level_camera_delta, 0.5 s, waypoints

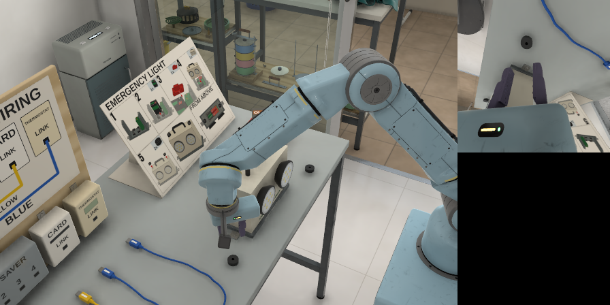R -46 824 707, -1 100 0, -97 -1 -26, 34. Camera 928, -3 64 77, 100 4 0

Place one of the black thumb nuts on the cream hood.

R499554494500494500500
